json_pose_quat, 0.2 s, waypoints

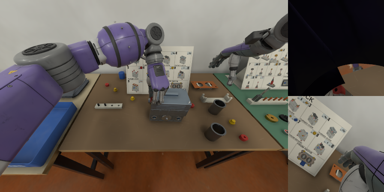R 536 -318 1044, 0 0 -100, 100 0 0, 96, tips 15 -20 119, 21 113 120, 4 114 121, -12 115 117. L 455 -38 976, -1 3 -100, 95 32 0, 19, tips 17 -29 124, 24 -62 125, 6 -63 124, -10 -43 56. Base. Head 0 45. Camera 183 1 1264, 71 0 -71, 0 -100 0
{"right": {"position": [0.536, -0.318, 1.044], "rotation": [0.000, -0.708, -0.706, 0.002], "gripper": 0.096, "thumb": [0.015, -0.020, 0.119], "index": [0.021, 0.113, 0.120], "middle": [0.004, 0.114, 0.121], "ring": [-0.012, 0.115, 0.117]}, "left": {"position": [0.455, -0.038, 0.976], "rotation": [0.013, -0.583, -0.812, -0.010], "gripper": 0.019, "thumb": [0.017, -0.029, 0.124], "index": [0.024, -0.062, 0.125], "middle": [0.006, -0.063, 0.124], "ring": [-0.010, -0.043, 0.056]}, "base": [0.000, 0.000, 0.000], "head": [0.000, 0.785]}

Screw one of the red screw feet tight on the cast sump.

{"right": {"position": [0.536, -0.318, 1.043], "rotation": [0.002, -0.707, -0.707, 0.001], "thumb": [0.015, -0.019, 0.119], "middle": [0.004, 0.113, 0.121]}, "left": {"position": [0.454, -0.039, 0.977], "rotation": [0.010, -0.811, -0.585, -0.016], "gripper": 0.004, "thumb": [0.016, -0.047, 0.118], "index": [0.022, -0.054, 0.123], "middle": [0.006, -0.058, 0.122], "ring": [-0.010, -0.042, 0.057]}, "head": [0.000, 0.783]}
